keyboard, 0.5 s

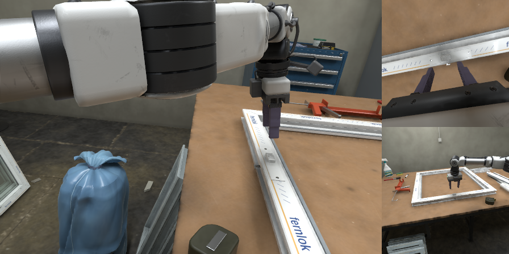R 203 231 568, 17 98 -1, -5 0 -100, 57. Camera 359, 3 40 92, 100 -8 0

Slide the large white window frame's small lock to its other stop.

> d16 f55 s3 e1
